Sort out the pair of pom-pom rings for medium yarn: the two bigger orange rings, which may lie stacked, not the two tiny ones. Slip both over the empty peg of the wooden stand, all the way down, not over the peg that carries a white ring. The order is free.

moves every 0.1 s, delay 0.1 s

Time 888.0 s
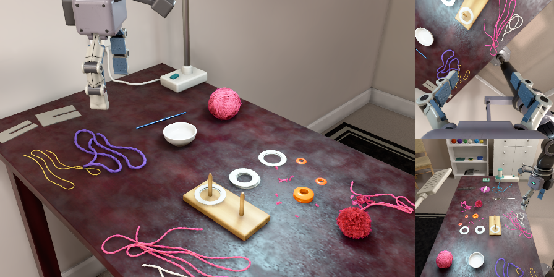C533 R462570399500600500491500400106

hold
R505502501
R513505503
R524510506
R535516509500500500494
R542519511
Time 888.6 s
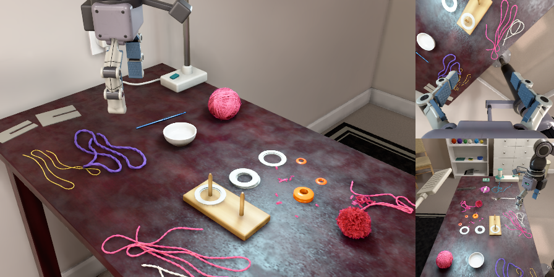C533 R471575401500600500491500400099

R546521512500500500494
R547522512
R547523512500500499493
R546523512
R546524512500500500494
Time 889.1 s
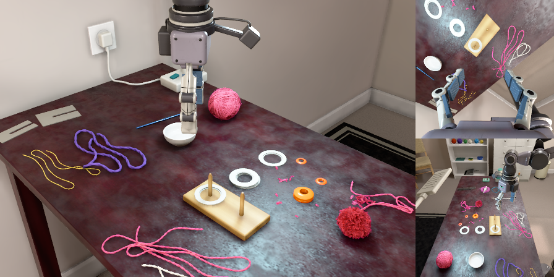C533 R496587408500600500491500400086

R546525512
R545526511500500499493
R544526511
R544527511501500499494
R543529511
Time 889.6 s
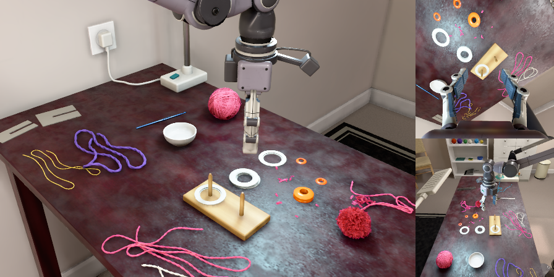C533 R518599413500600500491499400069

R542532511500500500494
R540534510
R537536509
R531536508
R523534507
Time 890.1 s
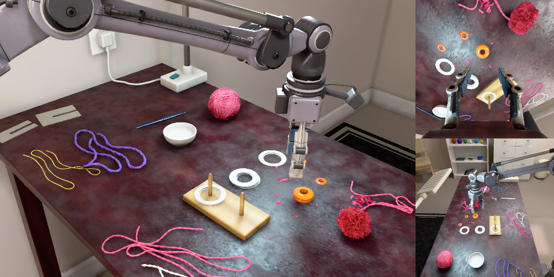C533 R540618419499600500491500400059

R514528504
R507521502
R502512501
R500505500
hold
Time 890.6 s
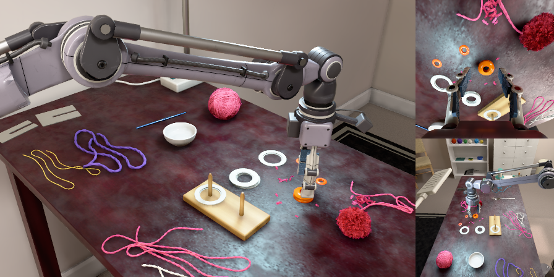C533 R545629420500600500491500400059

hold
R500500500500500500493
R499503499
R499506498500500500489
R499508497
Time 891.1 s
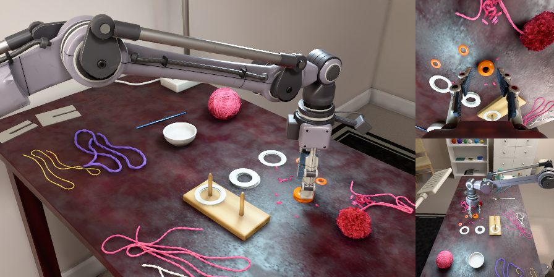C533 R545631420500600500491500400048

R499510498
R500510499
R500508500
R500505500
R500503500
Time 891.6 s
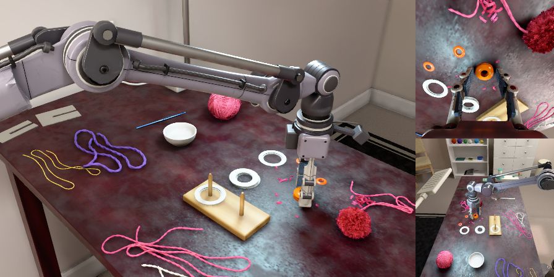C533 R545635419500600500491500400048

hold
hold
R500500500500500500482
hold
hold
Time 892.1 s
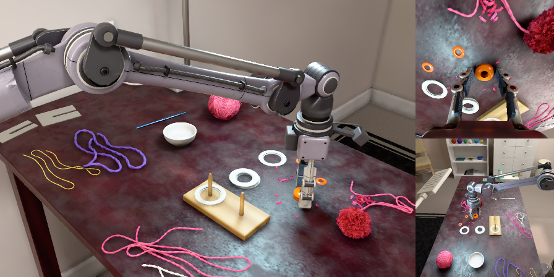C533 R545635419500600500491500400039

hold
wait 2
R499493500500500500490
R497483499
R490471495
R482463491
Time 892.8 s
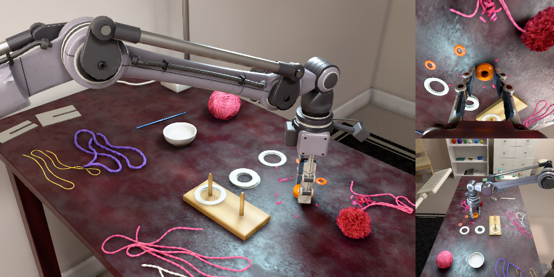C533 R544632419500600500491500400038

R472464486
R464470481
R458478478
R457485477
R460493480
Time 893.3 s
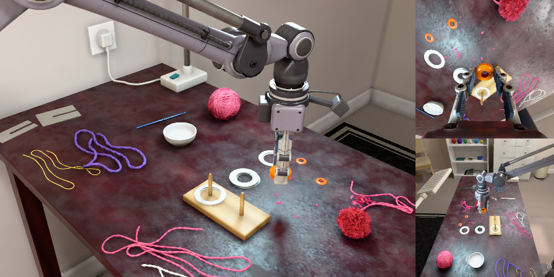C533 R528615411500600500491500400038

R467500483
R477505488
R487506493
R494504497
hold
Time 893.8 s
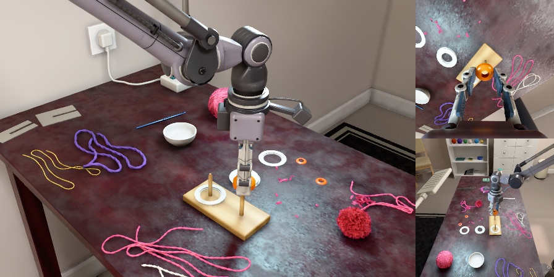C533 R512615403500600500491500400038

hold
hold
hold
R501502500
R502505500
R501508500
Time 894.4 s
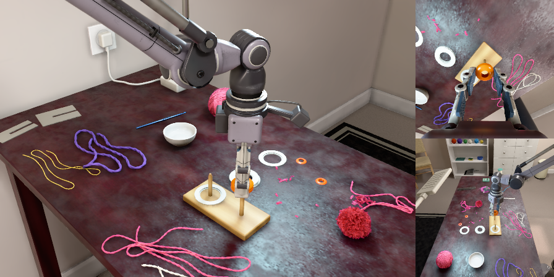C533 R513616403500600500491500400038

R500511500
R500516500
R500520500
R500521500
R500519500
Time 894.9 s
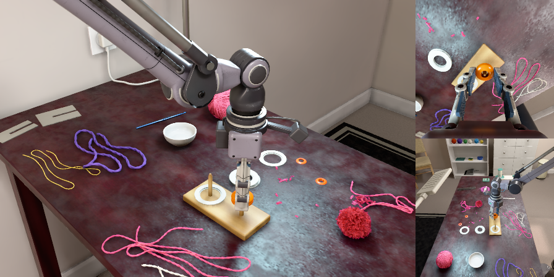C533 R513624403500600500491500400038

R500516500
R500513500
R500509500
R500506500
hold
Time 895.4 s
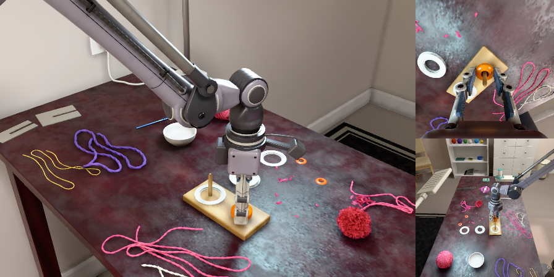C533 R513632403500600500491500400038

hold
R500500500500500500522
hold
hold
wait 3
R500499500
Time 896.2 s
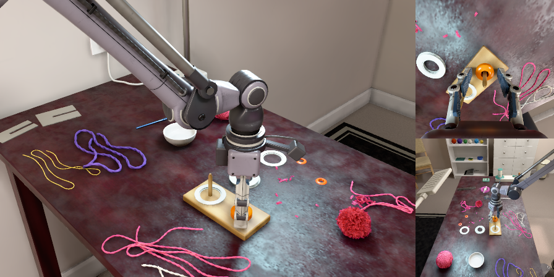C533 R513632403500600500491500400061

R500493500
R500484500
R500473500
R499465500
R497459498
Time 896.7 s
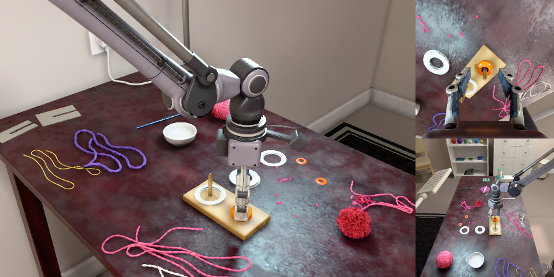C533 R513623403500600500491500400060

R494458497
R490464495
R487473494
R488483494
R490491495
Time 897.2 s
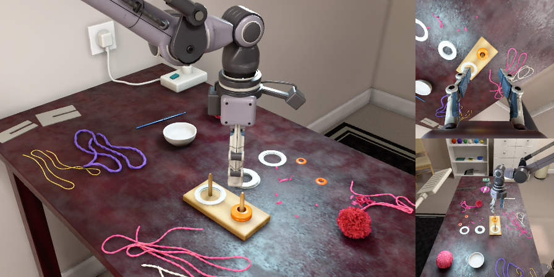C533 R508605401500600500491500400060

hold
R498499499
hold
hold
hold
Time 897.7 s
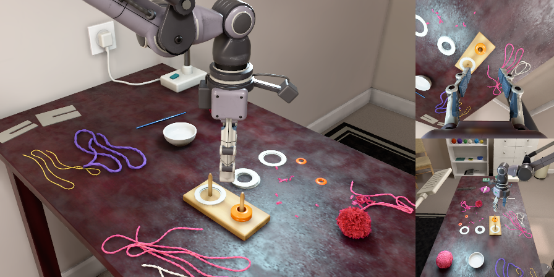C533 R506603399500600500491500400060

hold
hold
hold
hold
hold
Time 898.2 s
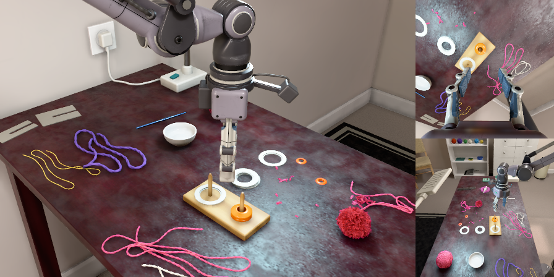C533 R506603399500600500491500400060

done
